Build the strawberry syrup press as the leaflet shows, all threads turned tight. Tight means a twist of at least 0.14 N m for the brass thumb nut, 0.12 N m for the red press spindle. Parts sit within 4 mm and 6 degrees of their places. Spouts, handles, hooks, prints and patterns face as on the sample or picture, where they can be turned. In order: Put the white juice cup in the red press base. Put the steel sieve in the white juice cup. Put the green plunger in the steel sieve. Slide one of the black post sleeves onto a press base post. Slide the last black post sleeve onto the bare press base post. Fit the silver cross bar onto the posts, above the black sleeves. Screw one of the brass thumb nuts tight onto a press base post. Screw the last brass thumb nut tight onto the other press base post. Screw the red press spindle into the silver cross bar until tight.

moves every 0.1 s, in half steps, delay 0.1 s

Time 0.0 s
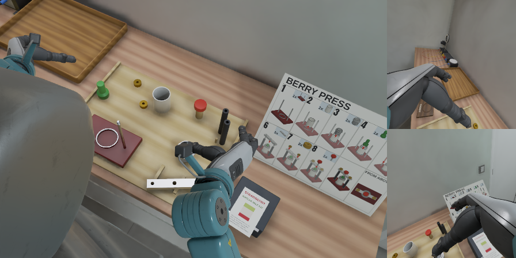C559 R519654333472560575595503533096t515488623i521606624m504606625e534666234 L424654390548559565584492446096t515512623i521394624m504394625e372661307

hold
R500504500 L500506500
R500518500e500518500 L500518500e500518500
R500534500e500536503 L500534500e500536503
R500548500e500546500 L500548500e500546500
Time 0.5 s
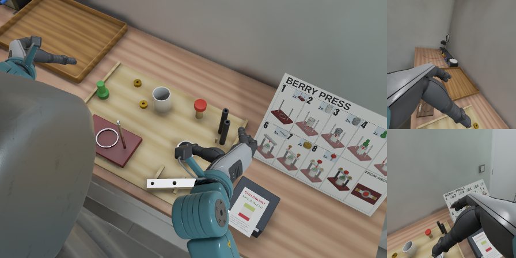C559 R519656333472560575594503533096t515488623i521606624m504606625e534667233 L424657390548559565584492446096t515512623i521394624m504394625e372662307

R501554502e499544493 L501556502e499546493
R500554500e499544493 L500554500e499544493
R500546500e499544498 L500546500e499542498
R500542500e500544503 L500540500e500542503
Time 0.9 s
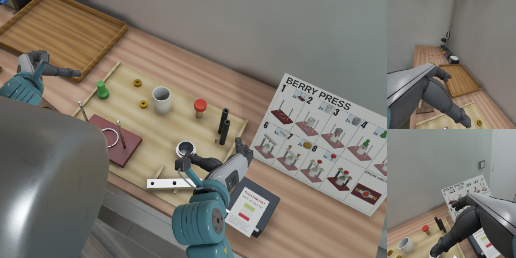C559 R519667333472560575595503532096t515488623i521606624m504606625e534677233 L424668390548559565584492446096t515512623i521394624m504394625e372671306

R500542500e500544503 L500540500e500542503
R500538500e501544504 L500538500e501542504
R499526498e501544512 L500528500e502540509
Re500526510 Le502524509
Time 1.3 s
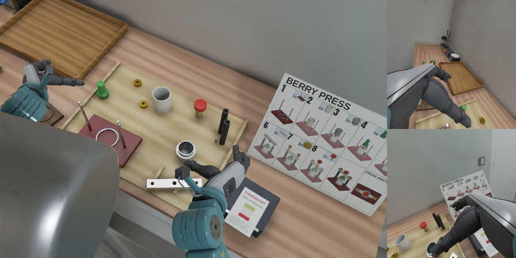C559 R519676333472560575595503533096t515488623i521606624m504606625e534689234 L424677390548559565584492446096t515512623i521394624m504394625e372682307

L500500500
hold
R500504500 L499502498
hold
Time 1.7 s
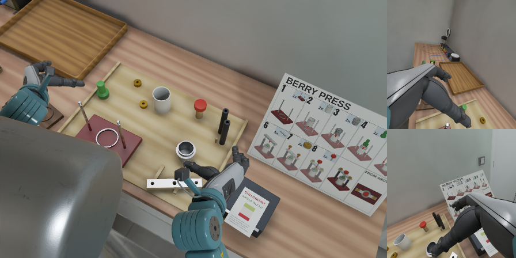C559 R519676333472560575594503533096t515488623i521606624m504606625e534690234 L424677390548559565584492446096t515512623i521394624m504394625e372683308

hold
R500500500 Lm500501500
Li498500500m500515500
Li496500500m500547485
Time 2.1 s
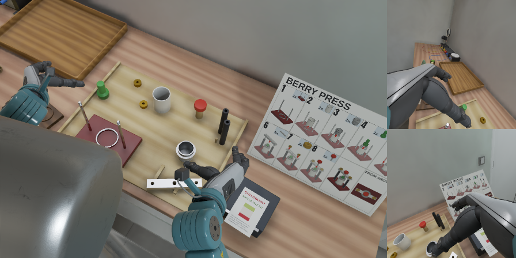C559 R519676333472560575595503533096t515488623i521606624m504606625e534689234 L424677390548559565584492446096t515512623i521394624m504397625e372683307

Li495500500m501555465
Lm502543453
Li498500500m502519463
hold
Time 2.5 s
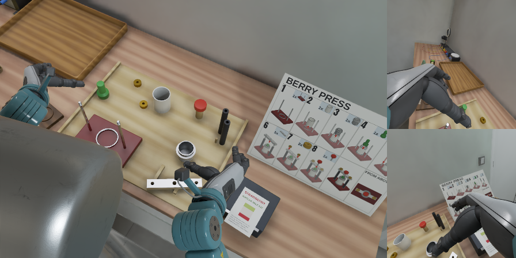C559 R519676333472560575595503533096t515488623i521606624m504606625e534689234 L424677390548559565584492446072t515512623i516396624m505454586e372683307

hold
hold
L517500505t500495501i499505501
L536500510500500503500t500489501i499511501
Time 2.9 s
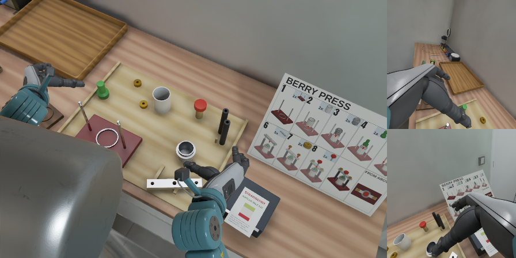C559 R519676333472560575595503533096t515488623i521606624m504606625e534689234 L424677390548559565584492446071t515512623i516395624m506457574e372683307

L555500512t500488501i500512501
L568502515501502504500t500494500i500506500
L579506520499502506500t500495500i500504500e572512543
L586514522t500495501i500505501e576508542
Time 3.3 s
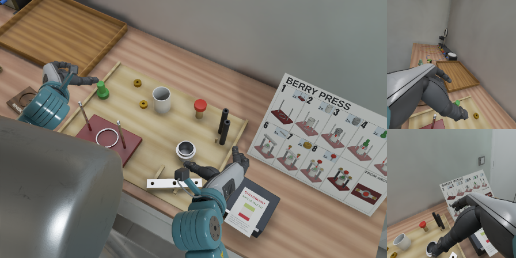C559 R519676333472560575595503532096t515488623i521606624m504606625e534690234 L437677393546560565584494446054t515500624i515407625m506457574e382686314

L588528522498502504500t500487501i500513501m500500497e573508529
L587544521499502506500t500499500i500501500m500499500e566506517
L580558518e556504507
L571568516500502503500i500494499m500500501e547504499
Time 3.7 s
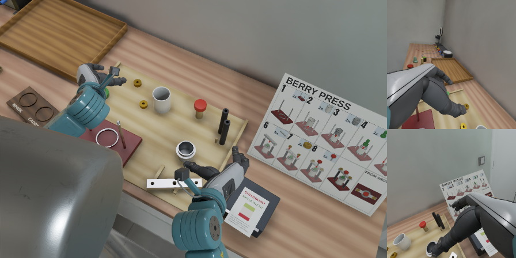C559 R519676333472560575595503532096t515488623i521606624m504606625e534689234 L457686398544563564584497445046t515495625i515412626m506456574e400688321

L562576515500502503500e540504496
L558580513e532498508
L554576514501500502500e526492520
L548570513500500503500e531492517
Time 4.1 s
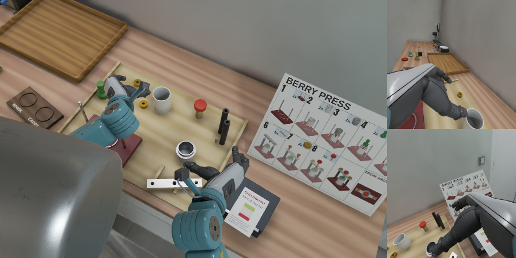C559 R519676333472560575595503532096t515488623i521606624m504606625e534690234 L468701401543563564583499445049t516497625i515410625m506456574e407688321

L541562511e533496507
L536552507498502501500
L527538505
L518524504
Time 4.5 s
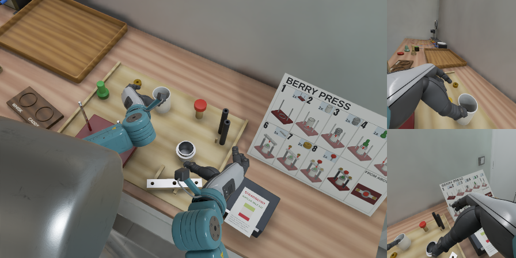C559 R519676333472560575595503532096t515488623i521606624m504606625e534690234 L477714403543564564583500444049t516497625i515410625m506456574e415687323

L510514503
L504508502
hold
hold
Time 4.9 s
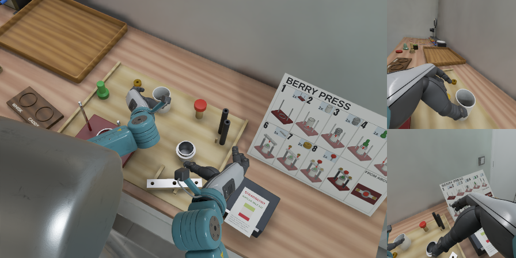C559 R519676333472560575595503533096t515488623i521606624m504606625e534690234 L479716403543564563583500444049t516497625i515410625m506456574e416687323

hold
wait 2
L506508508
L512516516
L520522525
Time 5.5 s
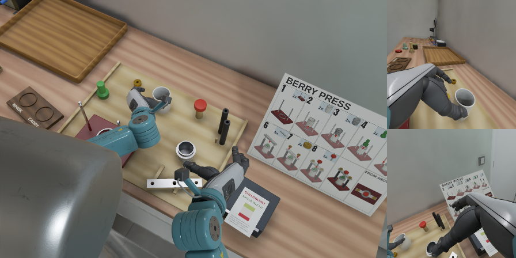C559 R519676333472560575595503533096t515488623i521606624m504606625e534690234 L479717405543564563583500444049t516497625i515410625m506457574e417687324

L522528528
L520524525
L514518517
hold
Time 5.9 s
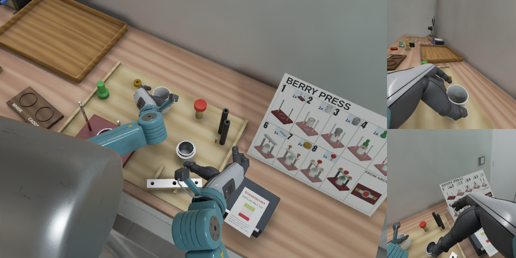C559 R519676333472560575595503532096t515488623i521606624m504606625e534690234 L483722410543564563583500444049t516497625i515410625m506457574e423684326

L501502502
hold
Lt500496500i500506500
hold
Lt500496500i500506500
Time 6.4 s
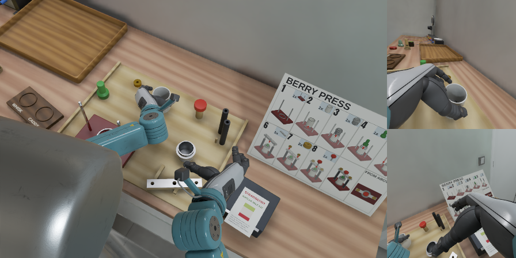C559 R519676333472560575595503533096t515488623i521606624m504606625e534690234 L484722410543564563583500444046t516496625i515413625m506457574e424683327

Lt500496500i500506500
Lt500496500i500506500
Lt500496500i500505500
Lt500496500i500505500
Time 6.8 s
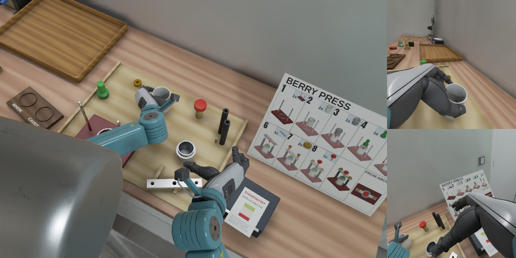C559 R519676333472560575595503533096t515488623i521606624m504606625e534690234 L484722410543564563583500444038t516491625i515420625m506457574e424683327

Lt499496500i500505500
Lt500498500i500503500
Lt500492499i501508499m500500498
Lt501486499i502514498m500500497
Lt501484499i502515498m500500497
Lt501483498i501517497m500500497
Lm500500497
Lm500500497
